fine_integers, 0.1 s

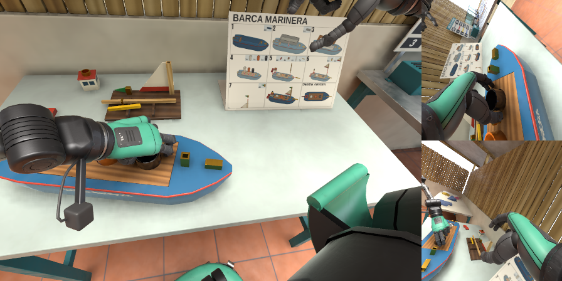R 364 -393 342, 32 59 -74, 66 42 62, 61, tips 15 8 125, 24 84 125, 7 85 125, -10 40 66, -21 39 60. L 408 -82 99, 40 -13 -91, 16 98 -7, 62, tips 15 -7 124, 23 -84 125, 6 -84 125, -10 -40 61, -22 -40 55. Base. Head -32 43. Camera 135 -44 465, 51 -38 -77, -52 -85 8
36378,-39312,34240,12361,26198,11170,6105,1485,847,12467,2358,8438,12524,669,8466,12526,-999,3979,6592,-2142,3860,5965,40769,-8189,9938,1948,27139,-1476,6205,1506,-698,12439,2339,-8375,12546,568,-8431,12533,-995,-4028,6133,-2161,-3972,5543,0,0,0,-5511,7488

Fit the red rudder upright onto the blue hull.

36384,-39303,34243,12359,26199,11168,6109,1473,857,12467,2356,8454,12525,672,8462,12527,-1004,3975,6582,-2118,3859,5976,40767,-8187,9941,1949,27139,-1476,6076,1540,-819,12440,2333,-8367,12542,668,-8409,12534,-995,-4032,6432,-2143,-3945,5835,3,3,1,-5491,7487
